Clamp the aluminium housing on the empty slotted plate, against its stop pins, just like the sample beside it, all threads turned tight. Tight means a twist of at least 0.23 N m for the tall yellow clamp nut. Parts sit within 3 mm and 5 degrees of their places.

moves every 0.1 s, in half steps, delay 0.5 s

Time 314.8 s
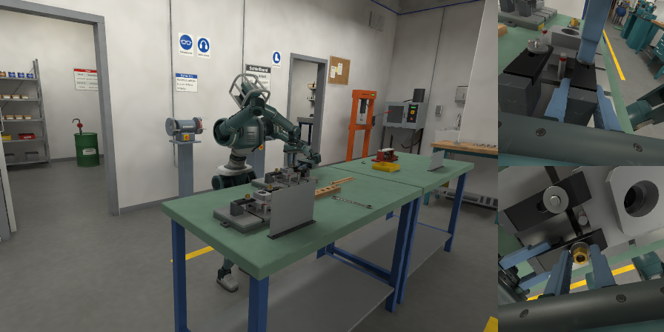C513 R576598694500600500421500438026e518509661 L583607701427521435433499574030e609587810

R502500501500388500500
R499500502502388501500
R500500500502388501500
R500500500501386498500e499520490
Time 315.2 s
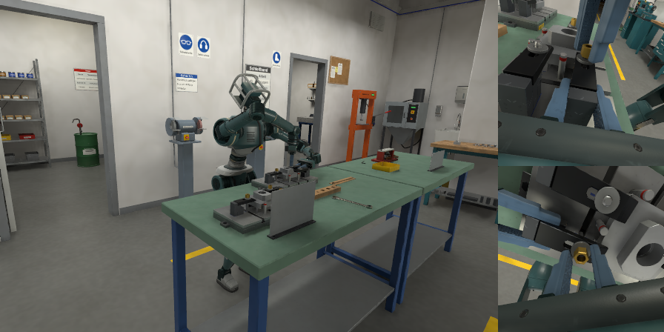C513 R576598694500600499482499402026e517516655 L583607701427521435433499574030e609587810

R500500500501388498500
R500500500500388500500
R500500500502388501500
R500500500502388501500
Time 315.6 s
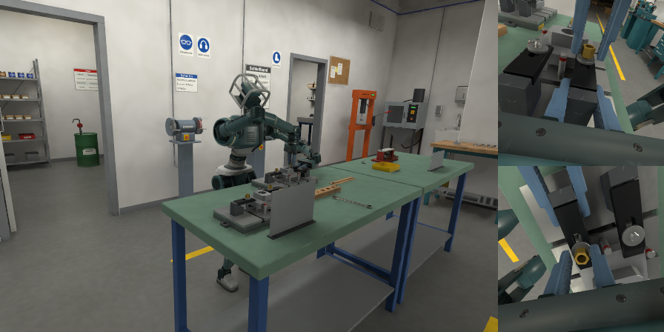C513 R576598694500600499567500426026e518521652 L583607701427521435433499574030e608586810

R500500500500388500500e504512498
R502500501500388500500
R499500502500388500500
R500500500500394500500
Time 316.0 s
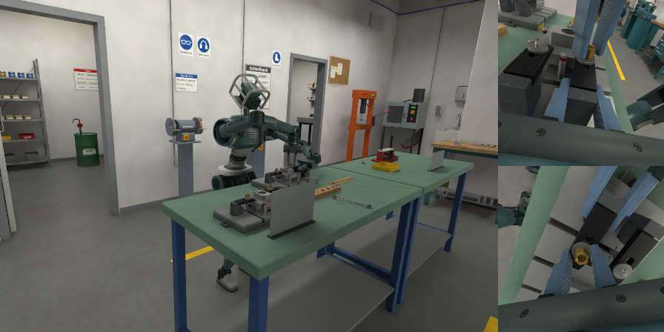C513 R576598694501600500600499499026e518526649 L583607701427521435433499574030e609587810

R500500500500404500500
R500500500500430500500
R500500500500468500500
R500500500500492500500
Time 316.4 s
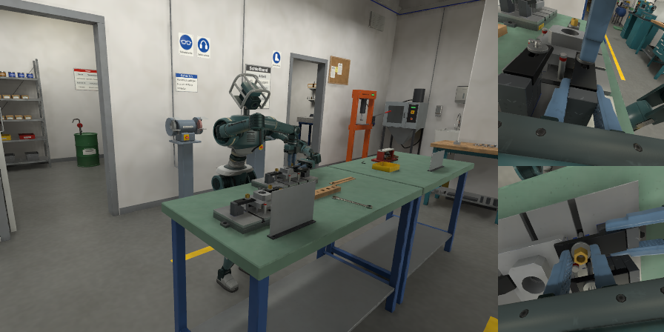C513 R576598694500600500569500572026e518530648 L583607701427521435433499574030e609586810

hold
R500500500500500500474
hold
hold
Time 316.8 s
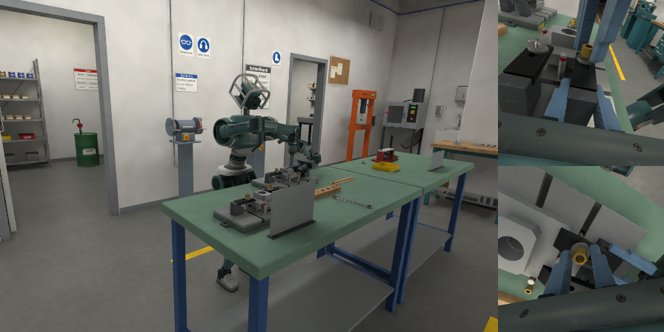C513 R576598694500600500509500600026e518533647 L583607701427521435433499574030e609586810

hold
R500500500500520500500
R500500500500552500500e499486504
R500500500500582500500
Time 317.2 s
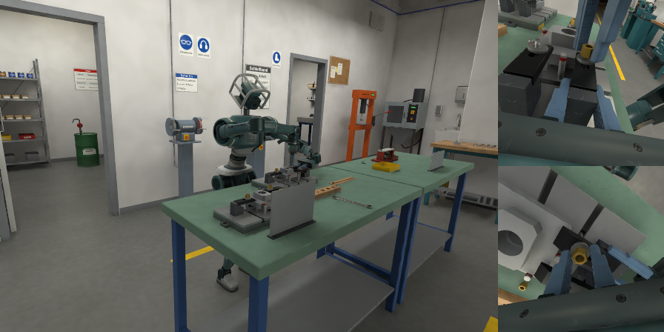C513 R576598694500600500505500600021e518534647 L583607701427521435433499574030e609586810

R500500500500602500500
R500500500500612500500
R500500500500616500500
R500500500499614502500e501476510
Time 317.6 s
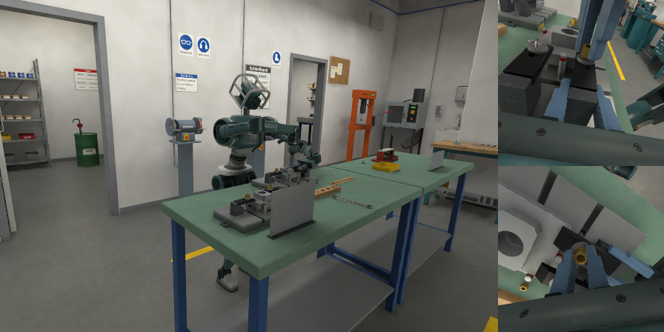C513 R576598694500600500507500600016e518533647 L583607701427521435433499575030e609586810

R500500500499614502500
R497500501500616500500
R497500501500616500500
R498500499500616500500
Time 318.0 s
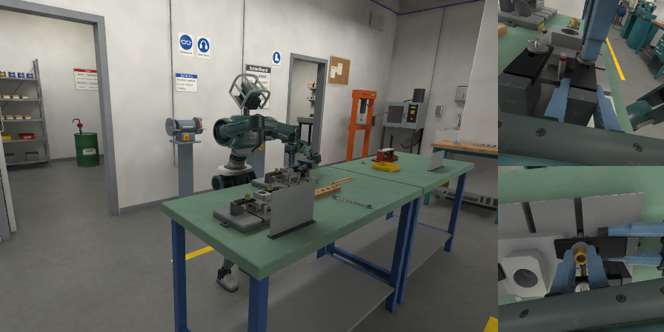C513 R576598694500600500564500577016e518530648 L583607701427521435433499574030e609587810

R500500500499616502500e500474514
R500500500499614502500
R500500500499614502500
R498500499500616500500
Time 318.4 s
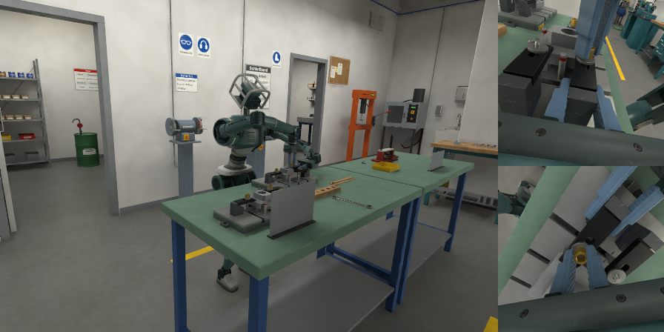C513 R576598694500600500600500505016e518526649 L583607701427521435433499574030e609586810

R497500501500614500500e498468521
R499500502500614500500
R499500502499616502500
R500500500499614502500
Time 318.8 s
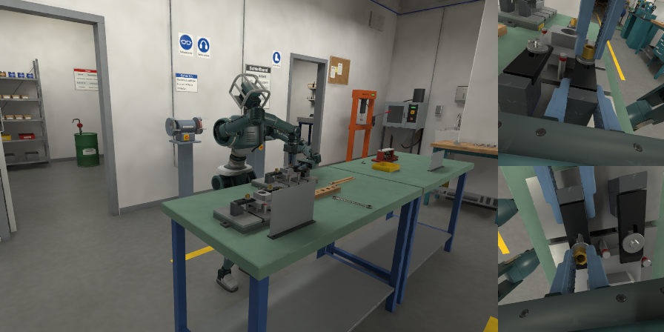C513 R576598694500600500562500422016e518521652 L583607701427521435433499575030e609587810

R500500500500614500500
R500500500498614499500
R500500500498614499500
R500500500500614500500e501466539
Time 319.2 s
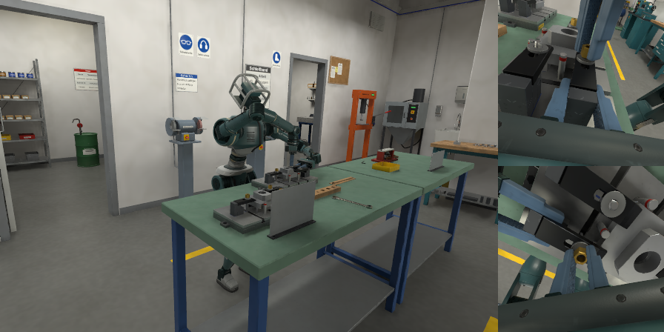C513 R576598694500600500483500401016e517515656 L583607701427521435433499575030e609587810

R500500500500616500500
R500500500499608502500
R500500500497596501500
R500500500498570499500
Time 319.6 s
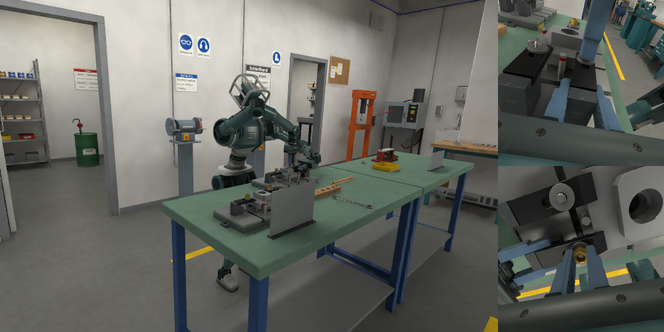C513 R576598694500600500421500438016e517509661 L583607701427521435433499575030e609587810

R500498500500534500500
hold
R500500500500500500500
hold
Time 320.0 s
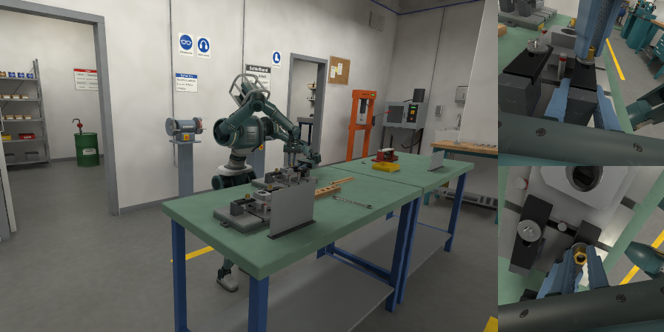C513 R576598694500600500401500517016e518502669 L583607701427521435433499575030e609587810

hold
hold
R500500500500500500510
hold
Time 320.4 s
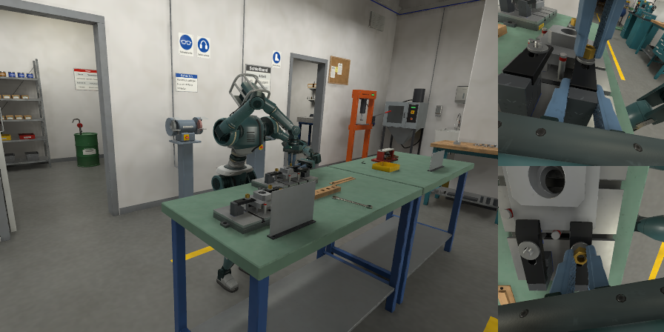C513 R576598694500600500416500555016e518500673 L583607701427521435433499575030e609587810

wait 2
R500500500500498500500
R501500498500488500500
R501500498500474500500
R500500500500450500500
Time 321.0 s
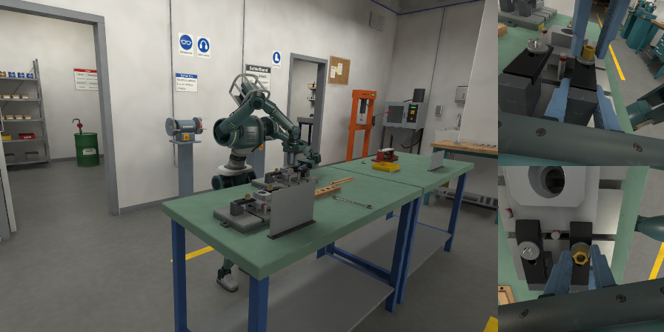C513 R576598694500600500416500555026e518500673 L583607701427521435433499575030e609586810

R500500500500426500500
R500500500500406500500
R500500500502394501500
R500500500502390501500
R500500500500388500500
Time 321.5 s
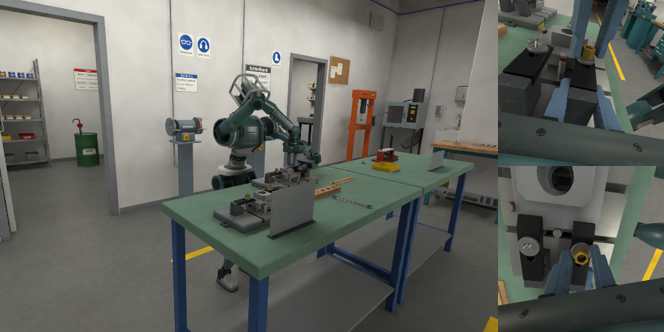C513 R576598694500600500410500543026e518501672 L583607701427521435433499574030e609587810

R500500500500388500500
R500500500500388500500
R500500500503388499500
R500500500502388501500
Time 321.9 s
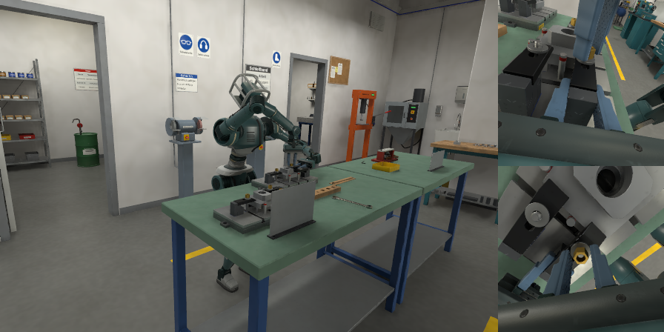C513 R576598694500600500403500474026e518506665 L583607701427521435433499574030e609586810

R500500500500388500500e501524484
R502500501500388500500
R499500502502386501500
R500500500502386501500
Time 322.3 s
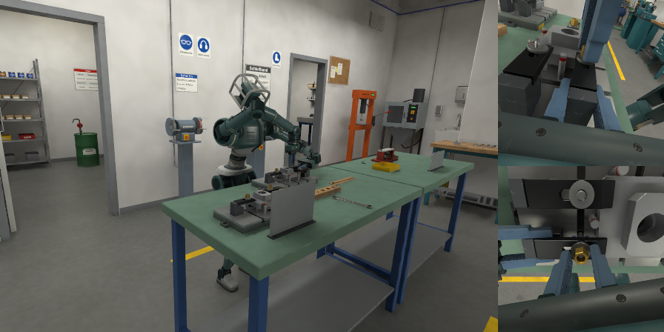C513 R576598694500600499444499417026e518512658 L583607701427521435433499574030e609586810

R500500500503388499500e500520488
R500500500501388498500
R500500500500388500500
R500500500500388500500
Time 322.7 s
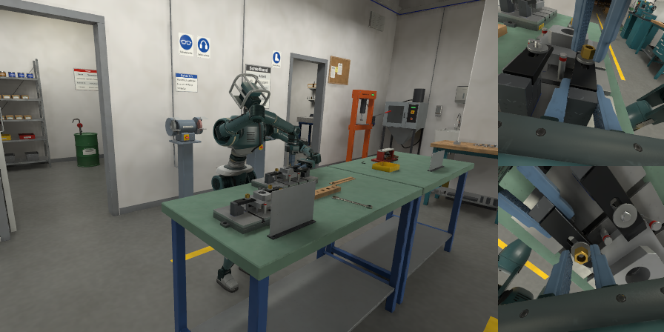C513 R576598694500600499522499402026e518518654 L583607701427521435433499574030e609587810

R502500501502388501500
R500502500500388500500e502518494
R500500500500388500500
R500500500500386500500
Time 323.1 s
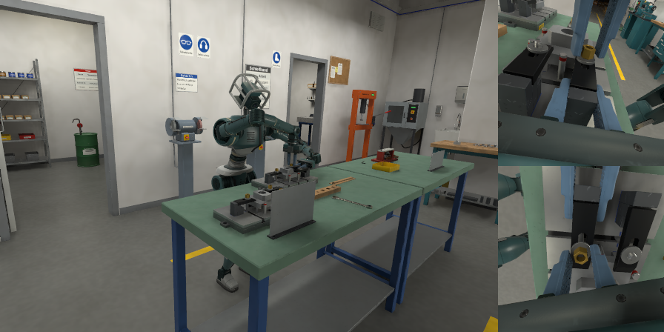C513 R576598694501600500591499459026e517523651 L583607701427521435433499574030e609587810

R500500500502388501500
R500500500502390501500e502514497
R500500500500398500500
R500500500500414500500
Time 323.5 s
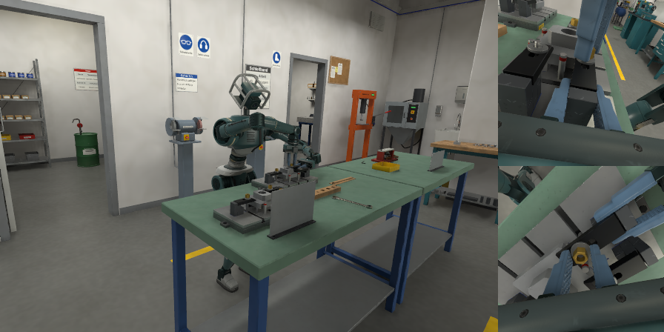C513 R576598694500600499592500539026e518528649 L583607701427522435433499574030e609587810

R500500500500450500500
R500500500500482500500
R500500500
R500500500500500500474
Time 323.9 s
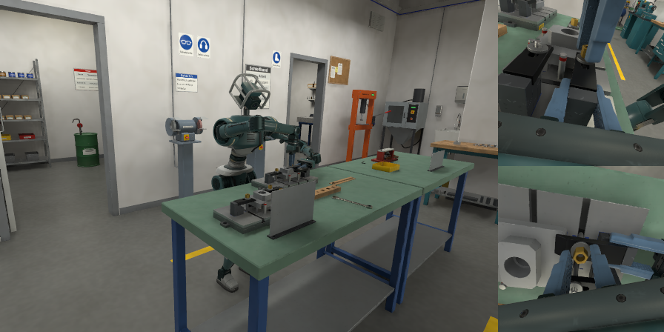C513 R576598694500600500536500593026e518532647 L583607701427521435433499574030e609587810

hold
hold
hold
R500500500500506500500
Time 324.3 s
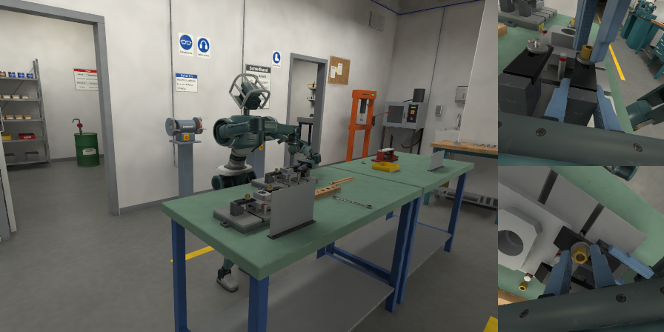C513 R576598694500600500505500600026e518534647 L583607701427521435433499574030e609587810

R500500500500536500500
R500500500500568500500
R500500500500594500500e499484504
R500500500500608500500
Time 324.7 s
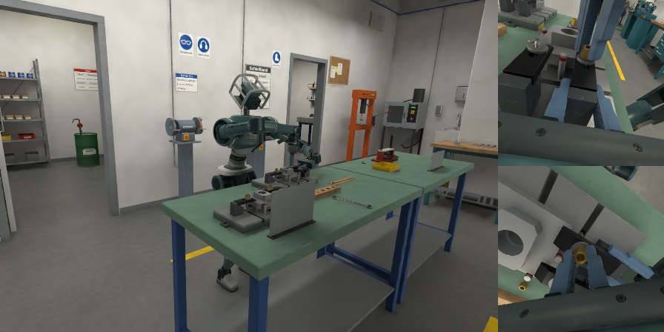C513 R576598694500600500505500600016e518534647 L583607701427521435433499575030e609587810

R500500500500614500500
R500500500499614502500e499476509
R500500500499614502500
R500500500498614499500
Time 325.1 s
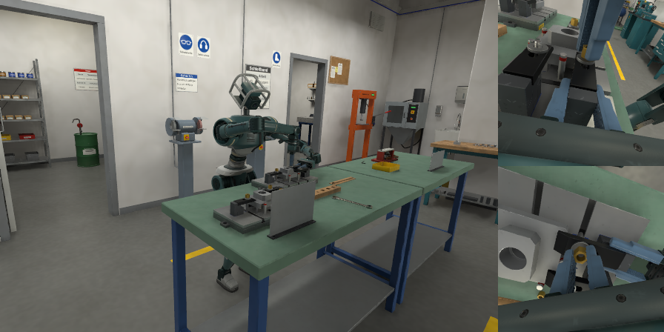C513 R576598694500600500538500593016e518533647 L583607701427521435433499575030e609587810

R500500500498616499500
R500500500500616500500
R500500500500614500500
R500500500500614500500e498472513
